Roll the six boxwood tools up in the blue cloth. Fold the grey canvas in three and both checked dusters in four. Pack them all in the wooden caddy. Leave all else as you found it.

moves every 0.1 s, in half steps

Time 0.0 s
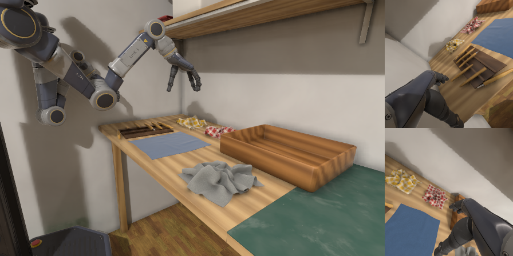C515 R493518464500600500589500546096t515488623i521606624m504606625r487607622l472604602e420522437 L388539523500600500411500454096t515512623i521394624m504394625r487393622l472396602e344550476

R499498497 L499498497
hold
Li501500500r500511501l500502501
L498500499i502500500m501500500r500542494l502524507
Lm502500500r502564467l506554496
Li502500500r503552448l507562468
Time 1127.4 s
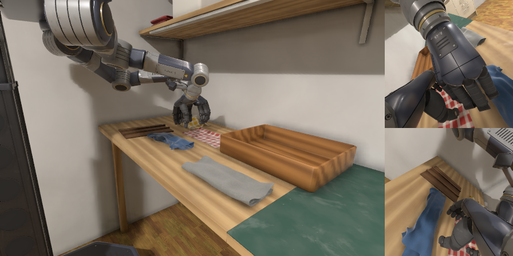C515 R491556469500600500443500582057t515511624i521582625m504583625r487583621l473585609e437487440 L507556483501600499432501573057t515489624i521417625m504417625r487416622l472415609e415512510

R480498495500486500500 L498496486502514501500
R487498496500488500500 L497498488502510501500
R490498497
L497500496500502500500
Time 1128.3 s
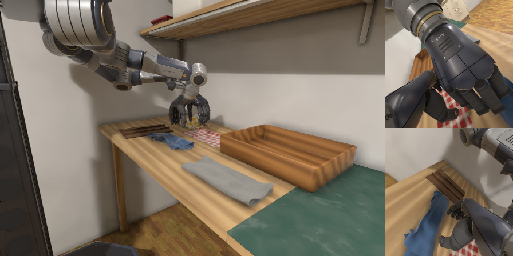C515 R488556469500600500437500578057t515511624i521582625m504583625r487583621l473585609e435488440 L507556482500600500437500578057t515489624i521417625m504417625r487416622l472415609e417511509

B513498500
B525496500
B536495501
B542494501
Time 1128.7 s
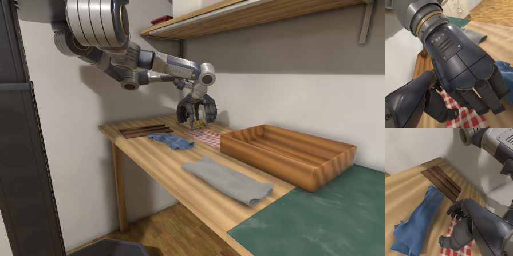C515 R499556475500600500437500578057t515511624i521582625m504583625r487583621l473585609e444488444 L517556488500600500437500578057t515489624i521417625m504417625r487416622l472415609e425511514

B543494501
B539495500
B530496500
B518497501
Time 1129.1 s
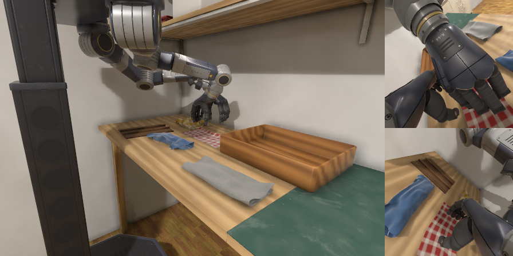C515 R513556482500600500437500578057t515511624i521582625m504583625r487583621l473585609e459488452 L532556495500600500437500577057t515489624i521417625m504417625r487416622l472415609e440511522

hold
hold
L497498496500500500500
hold
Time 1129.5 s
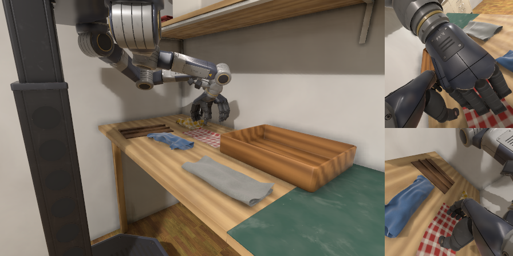C515 R512555482500600500437500577057t515511624i521582625m504583625r487583621l473585609e460487453 L531555495500600500437500577057t515489624i521417625m504417625r487416622l472415609e441511523

hold
hold
hold
hold
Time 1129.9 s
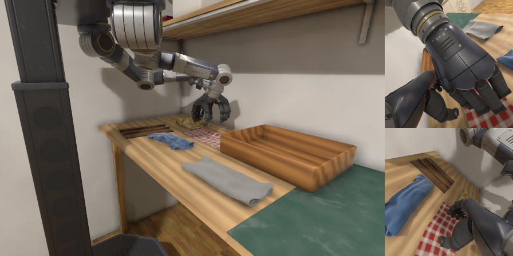C515 R513556482500600500437500577057t515511624i521582625m504583625r487583621l473585609e460488453 L532556495500600500437500577057t515489624i521417625m504417625r487416622l472415609e442511523

hold
hold
R502520496 L502520496
R503540495 L501540494
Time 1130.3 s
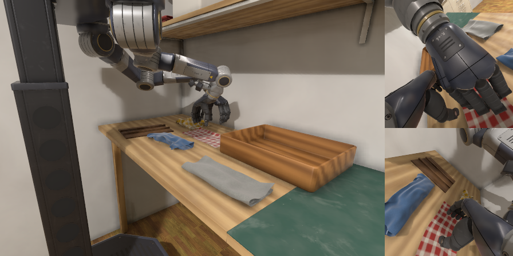C515 R513559482500600500437500577057t515511624i521582625m504583625r487583621l473585609e460489453 L532559495500600500437500577057t515489624i521417625m504417625r487416622l472415609e442512522

R501554494502500501500 L501554494498500499500
R501558494e520528496 L501558494
R501552494502500501500 L500552496
R500542496502502501500 L499542497501500498500
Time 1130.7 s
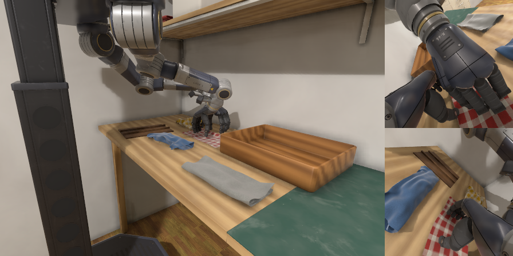C515 R513571482499600501437499577057t515511624i521582625m504583625r487583621l473585609e463495452 L532571495500600499437501577057t515489624i521417625m504417625r487416622l472415609e441517519

R500530496 L499530497
R499518497500500500500 L500518496
R499510497 L499510497
R499506497 L499506497502500501500
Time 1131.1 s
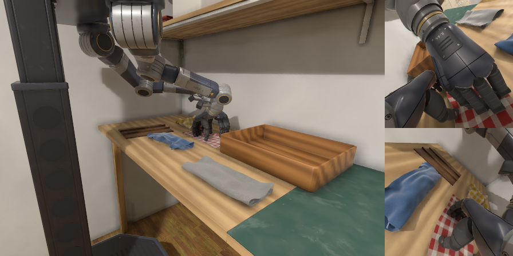C515 R513575481499600501437499578057t515511624i521582625m504583625r487583621l473585609e464498451 L532575494501600499437501577057t515489624i521417625m504417625r487416622l472415609e441519517

R499504497
L501500498
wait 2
Rt500506500i500496500m500496500r500496500l500496500 Lt500495500i500505500m500504500r500504500l500504500
R499502497500500500500i500495500m500495500r500495500 Lt500494500m500505500r500505500l500505500
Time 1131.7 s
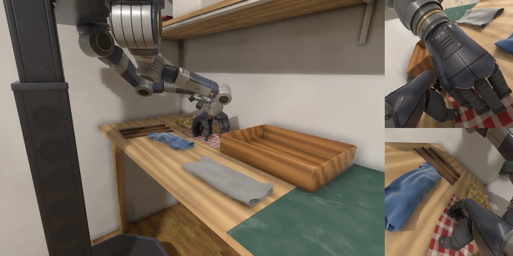C515 R513575481499600501437499578056t515511624i521582625m504582625r487582621l473584609e464498451 L532575494501600500437501577056t515489624i521418625m504418625r487417622l472416609e442519517

Rt500506500r500495500l500496500 Li500505500m500505500l500505500
Rt501505500i500495500m500495500r500495500l500496500 Lt500495500i500505500m500505500r500505500l500505500
Ri500495500m500495500r500495500l500496500 Li500505500m500505500r500506500l500505500
Rt500504500i500495500m500495500r500495500l500496500 Lt500496500m500505500l500505500
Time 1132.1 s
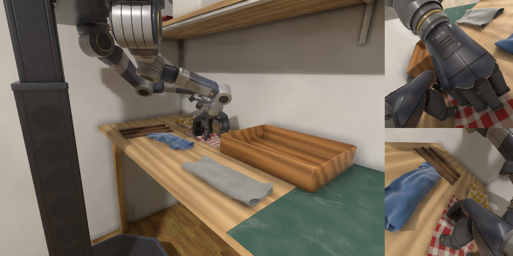C515 R513575481499600501437499578046t515515624i521576625m504575625r487576622l473578609e464498451 L532575494500600500437501577044t515483624i521425625m504424625r487424622l472423609e442519517

Rt500504500i500495500m500495500r500495500l500496500 Lt500496500i500504500m500505500r500506500l500505500
Rt500505500i500495500m500495500r500495500l500496500 Lt500496500i500504500m500505500r500506500l500505500
Ri500495500m500495500r500495500l500496500 Lt500496500i500504500m500505500r500506500l500505500
Rt500505500i500495500m500495500r500495500l500496500 Lt500495500i500504500m500505500r500506500l500505500
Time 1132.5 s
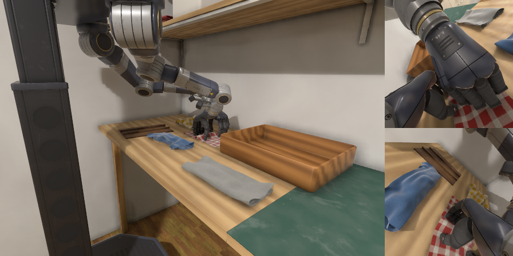C515 R513575481499600501437499578037t515518624i521571626m504569625r488569622l473574609e464498451 L532575494501600500437501577035t515480624i521429625m504430625r487431622l472429609e442519517

Ri500495500m500495500r500495500l500496500 Lt500495500i500504500m500505500r500506500l500505500
Rt500505500i500494500m500495500r500495500l500496500 Lt500495500i500504500m500505500r500506500l500505500
Rt501505500i500494500m500495500r500495500l500495500 Lt500495500i500504500m500505500r500506500l500505500
Rt501505500i500494500m500495500r500495500l500495500 Lt500495500i500504500m500505500r500506500l501506500
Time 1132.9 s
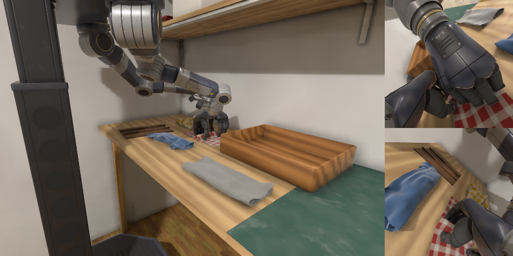C515 R513575481499600501437499578028t514522624i521565626m504563625r488563622l473569609e464498451 L532575494501600500437501577025t515475625i521434625m504437625r487438622l472435609e442519517

Rt501505500i500494500m500495500r500495500l500495500 Lt500494500i500504500m500505500r500506499l501506500
Rt500505500i500494500m500495500r500495500l500495500 Lt500494500i500504500m500505500r500506499l500506500
Rt500506500i500494500m500495500r500495500l500495500 Lt500494500i500504500m500505500r500506500l500505500
Rt500506500i500493500m500495500r500495500l500495500 Lt500494500i500504500m500505500l500505500
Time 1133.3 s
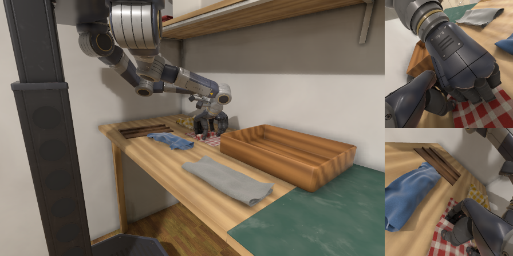C515 R513575481499600501437499578017t515526624i521558626m504557625r487557622l473562609e464498451 L532575494501600500437501577014t515470625i521438625m504442626r487446621l472443609e442519517

Rt500506500i500493500m500495500r500495500l500495500 Lt500493500i500505500m500505500r500505500l500506500
Rt500506500i500493499m500495500r500495500l500495500 Lt500493499i500505500m500506499r500506500l500505500
Rt500506500i500492498m500495500r500495500l500495500 Lt500492499i500505500m500506499l500505500
Rt500507500m500494500r500495500l500495500 Lt500492499i500505500m500506499
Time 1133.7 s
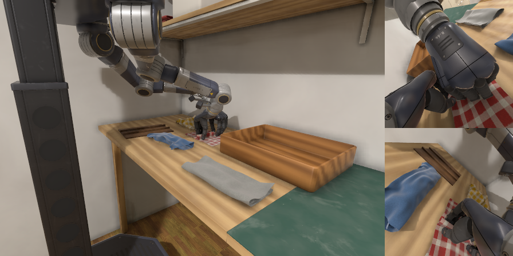C515 R513575481499600501437499578007t515531625i521552626m504552626r487552622l473557609e464498451 L532575494501600500437501577005t516465625i521443626m504447626r487451622l472448609e442519517

Rt501505499i500497499m500499499r500496500l500493500 Li500506500m500506500
Rt501511497i499493497m501497498 Lt499498499i500507499
Rt502517495i499490496m501495497 Li500508499m501502499
Rt502518495i499490496 Lt500492498i500504499m501503498
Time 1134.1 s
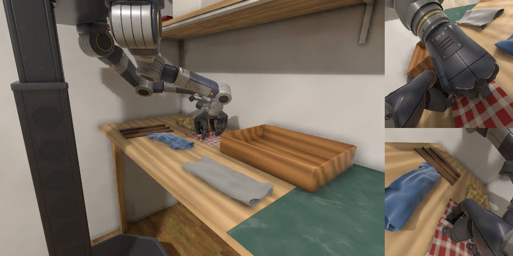C515 R513575481499600501437499578002t515533625i521550625m504550625r487547622l473549610e464498451 L533575494501600499437501577001t515465625i521448626m504450627r487453622l472451609e442519517

Lt500486497i500505498m501504498
Lt501481494i499507497m500506497
Lt501480494
Li499508497m500507497
Lt501480494m501507497
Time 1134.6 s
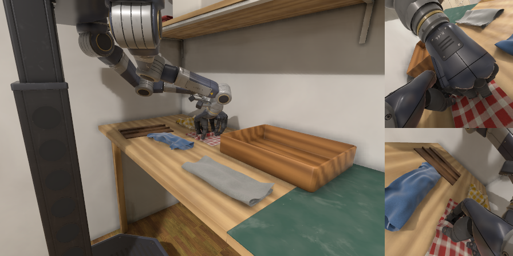C515 R513574481500600501437499578001t515533625i521550625m504549625r487547622l473549610e464498451 L532575494501600499437501577000t515465626i521449626m503450626r487453622l472451609e442519517

hold
Lt501479493
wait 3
R499500497 L498498499
R499494497 L498494499
R498488499 L500486500
R498480499 L498478499
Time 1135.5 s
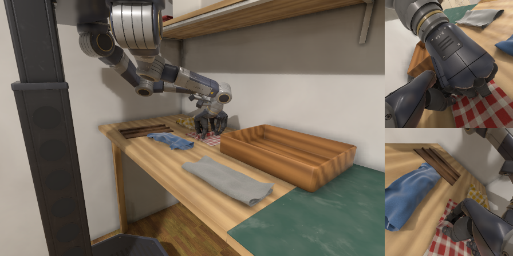C515 R513574481499600501437499578001t515534625i521550625m504549625r487547622l473549610e463497451 L532574494500600500437501577000t515464626i521449626m503450627r487453622l472451609e442518517

R497472496e499482506 L498472499e502484510
R499466497 L499466497
R498466499 L499466497
R499472497 L499472497
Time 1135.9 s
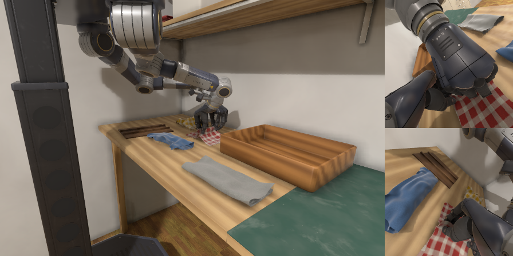C515 R513567481499600501437499578001t515534625i521550625m504549625r487547622l473549609e462493452 L532567494501600500437501577000t515464626i521449626m503450627r487453622l472451609e441516520

R499482497 L501482498
R499494497
hold
hold
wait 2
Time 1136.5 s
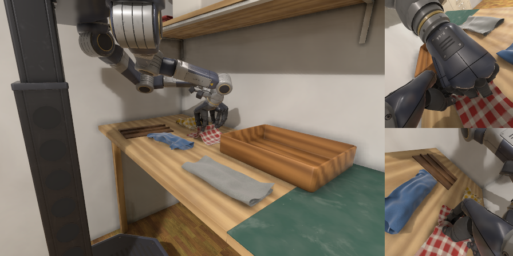C515 R513565481499600501437499578001t515534625i521550625m504549625r487547622l473549609e462492452 L533565494501600499437501577000t515464626i521449626m503450627r487453622l472451609e442515520

R500486496 L499486497
R500472496 L499472497
R500462496 L500462496
R501458494498500499500e502476505 L500458496
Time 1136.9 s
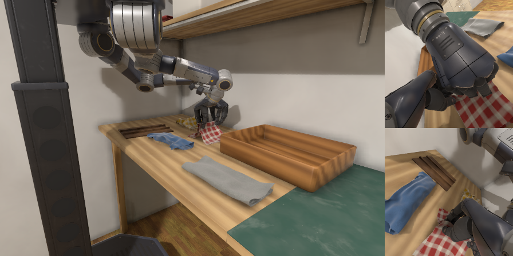C515 R513560481499600501437499578001t515534625i521550625m504550625r487547622l473549609e461490453 L533560494501600500437501577000t515464626i521449626m503450627r487453622l472451609e442513521

R503458493e502474505 L502456496502502501500
R503458493e503482504 L503458493
R505460489e501484503 L505460489
R507462486e507482503 L506462487
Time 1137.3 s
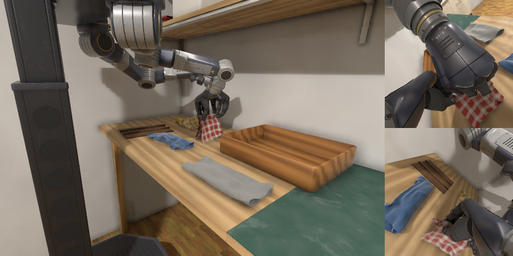C515 R514552480500600500437500578001t515534625i521550625m504550625r487547622l473549609e461486454 L533552493500600500437500578000t515464626i521449626m503450627r487453622l472451609e444509522

R511462483e507482503 L510462485
R512464479 L512464479
R513472477 L514470476
R516480477 L517480475e522482495
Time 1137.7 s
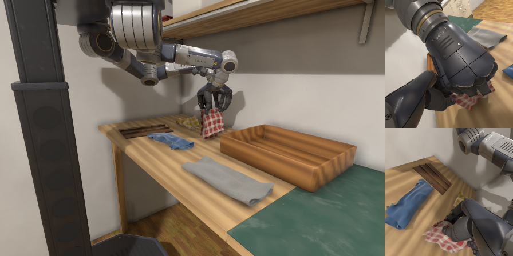C515 R517543476500600500437500578001t515534625i521550625m504550625r487547622l473549609e463482454 L536543489500600500437500578000t515464626i521449626m503450627r487453622l472451609e447506522

R518488471e522482504 L518488473e523482493
R520492468e527472504 L520492468
R524494465e531466504 L525494463
R528496460e538470503 L526496459
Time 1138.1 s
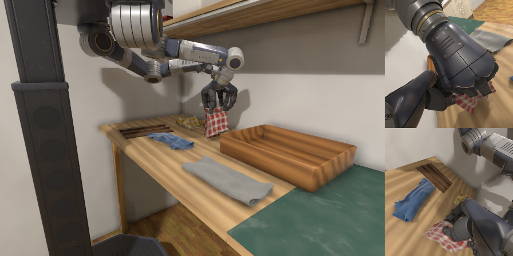C515 R522541469500600500437500578001t515534625i521550625m504550625r487547622l473549609e468477455 L541541483500600500437500578000t515464626i521449626m503450627r487453622l472451609e453502520

R529496459 L527496458
R527496458 L529496459
R526498459e544460497 L526496459e518496482
R525496463e545444495 L524496465e527492477
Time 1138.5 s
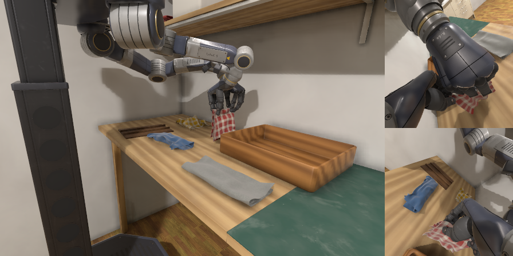C515 R528541460499600500437500578001t515534625i521550625m504550625r487547622l473549609e477472455 L547541474500600500437500578000t515464626i521449626m503450627r487453622l472451609e459501515

R518496471e536474495 L518498471
R513498477 L513498477
R506500487 L506498487
R500498496
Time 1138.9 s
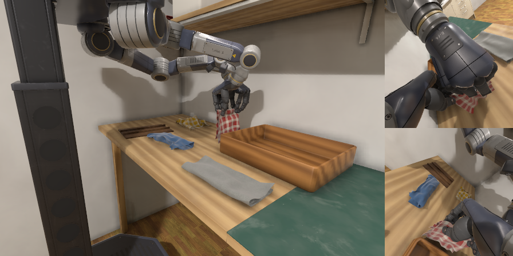C515 R532541456499600500437500578001t515534625i521550625m504550625r487547622l473549609e482469454 L551541469500600500437500578000t515464626i521449626m503450627r487453622l472451609e463499512

hold
hold
hold
hold
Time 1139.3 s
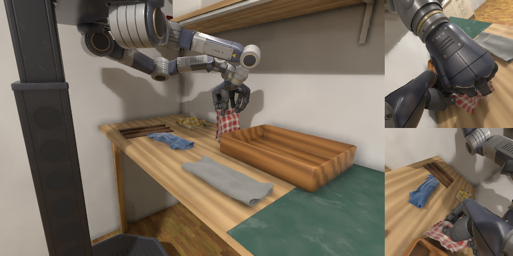C515 R531541456499600500437500578001t515534625i521550625m504550625r487547622l473549609e482469454 L551540469500600500437500578000t515464626i521449626m503450627r487453622l472451609e463499512

hold
hold
hold
hold
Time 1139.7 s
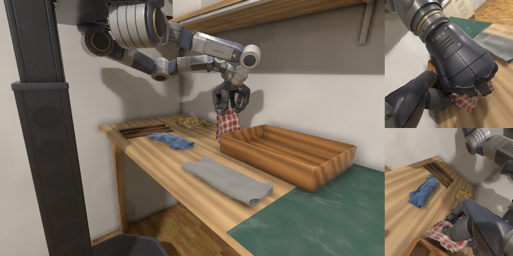C515 R531541456499600500437500578001t515534625i521550625m504550625r487547622l473549609e482469454 L551540469500600500437500578000t515464626i521449626m503450627r487453622l472451609e463499512

R498500499501500498500
hold
hold
R499498497
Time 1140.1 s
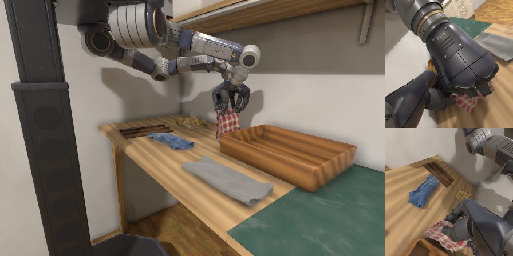C515 R531541456500600500437500578001t515534625i521550625m504550625r487547622l473549609e481469454 L551541469500600500437500578000t515464626i521449626m503450627r487453622l472451609e463499512

hold
hold
hold
hold
R500502496496500498500 L500502496496500498500
